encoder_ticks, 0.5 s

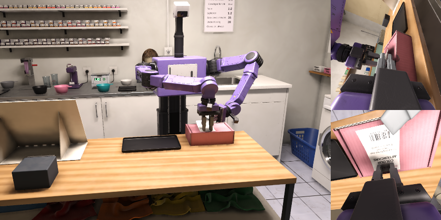R joints 90 9 88 57 -56 -107 -89, 609 -35 940, 1 0 -100, 16 99 0, 24. L joints 111 32 32 110 -100 49 -92, 515 9 951, 40 -91 -12, -21 4 -98, 8. Torso joints 745. Base. Camera 1700 -537 1384, -93 25 -28, 26 97 -1
3068,2151,3052,2695,1414,835,1038,24,3308,2417,2411,3294,914,2607,1000,8,745,0,0,2048

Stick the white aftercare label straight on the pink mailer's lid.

3088,2183,3045,2772,1437,826,1087,24,3410,2534,2313,3381,793,2613,1068,9,746,0,0,2048
